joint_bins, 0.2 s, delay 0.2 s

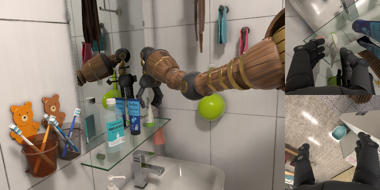R joints 8 107 91 -73 98 91, 425 -602 287, 0 0 -100, 0 100 0, 126, tips 0 -75 145, 23 74 147, 0 74 147, -23 74 147. L joints 66 12 46 3 -109 -91, 739 370 110, 5 4 -100, -14 99 3, 42, tips 0 31 145, 23 -29 146, 0 -29 146, -23 -29 147. Torso joints 929. Camera -292 685 390, 94 -26 -21, -28 -96 -7

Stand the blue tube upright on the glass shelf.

127 129 128 129 127 128 255 128 128 128 128 128 128 128 128 128 128 128 128 128 129 143 130 125 135 84 128 128 128 128 128 128 128 128 128 128 128 128 128
